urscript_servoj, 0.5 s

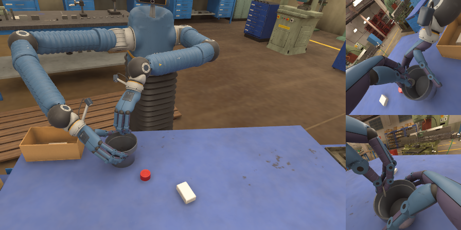R joints -56 110 47 90 160 -28 -4, 797 -476 949, 7 81 -58, 100 -8 0, 116, tips 16 -38 132, 23 104 142, 6 101 142, -10 97 138. L joints 103 -12 -88 61 72 -57 37, 779 -451 1010, 7 -7 -99, -72 68 -11, 1, tips 15 -36 143, 23 -51 142, 6 -52 142, -10 -46 137. Torso joints 283. Camera 1412 -627 1540, -70 43 -57, 47 88 8
servoj([-0.9798, 1.9190, 0.8257, 1.5691, 2.7971, -0.4889, -0.0771]) # right
rq_move(0) # right
set_thumb([0.016, -0.038, 0.132]) # right
set_index([0.023, 0.104, 0.142]) # right
set_middle([0.006, 0.101, 0.142]) # right
set_ring([-0.010, 0.097, 0.138]) # right
servoj([1.7971, -0.2171, -1.5392, 1.0610, 1.2571, -0.9894, 0.6410]) # left
rq_move(253) # left
set_thumb([0.015, -0.036, 0.143]) # left
set_index([0.023, -0.051, 0.142]) # left
set_middle([0.006, -0.052, 0.142]) # left
set_ring([-0.010, -0.046, 0.137]) # left
set_torso([0.283])

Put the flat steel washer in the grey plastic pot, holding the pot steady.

servoj([-0.9875, 1.9200, 0.8283, 1.5704, 2.8013, -0.4845, -0.0817]) # right
rq_move(12) # right
set_thumb([0.015, -0.026, 0.138]) # right
set_index([0.022, 0.093, 0.143]) # right
set_middle([0.006, 0.090, 0.142]) # right
set_ring([-0.010, 0.096, 0.138]) # right
servoj([1.7081, -0.2356, -1.5984, 1.0473, 1.1867, -0.9224, 0.6733]) # left
rq_move(255) # left
set_thumb([0.016, -0.040, 0.143]) # left
set_index([0.022, -0.046, 0.141]) # left
set_middle([0.006, -0.049, 0.141]) # left
set_torso([0.285])
